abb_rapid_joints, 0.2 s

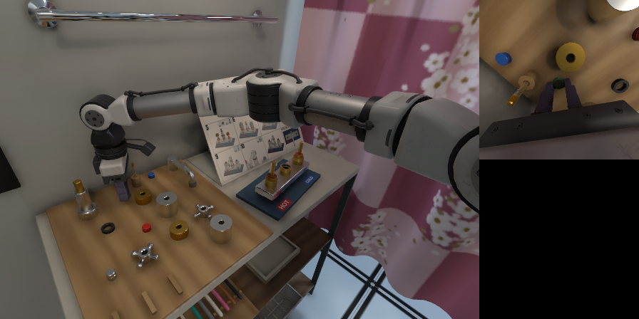R joints 1 85 -98 60 90 -82 -15, 806 316 20, -1 -1 -100, -96 27 1, 23. Torso joints 657. Base. Camera 232 351 451, 70 -49 -53, -54 -84 5
MoveAbsJ [0.6,85.1,-98.1,59.8,90.0,-81.6,-15.0], vmax, fine, tool0;
g_MoveTo 22.6;
Set_torso [657.5];
Set_base [0.0,0.0,0.0];

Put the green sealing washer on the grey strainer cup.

MoveAbsJ [0.3,84.9,-98.1,59.2,90.2,-81.7,-15.3], vmax, fine, tool0;
g_MoveTo 0.0;
